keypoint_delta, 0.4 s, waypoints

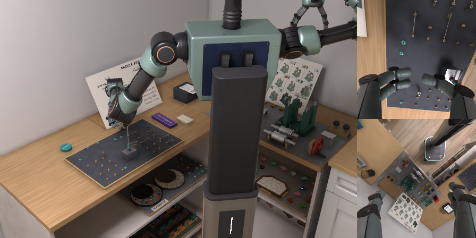R 553 595 1714, 0 100 0, -99 0 -12, 126, tips 0 -75 146, 12 74 147, -12 74 147. L -297 1130 1749, -1 100 -2, 78 -1 -62, 18, tips 0 18 130, 12 -17 131, -12 -17 130. Base. Camera 2066, 0 52 85, 100 0 0

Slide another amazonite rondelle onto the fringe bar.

R500500500500500500500500500 L467590541503500512503500497t500500500i500500500m500500500 B500500500
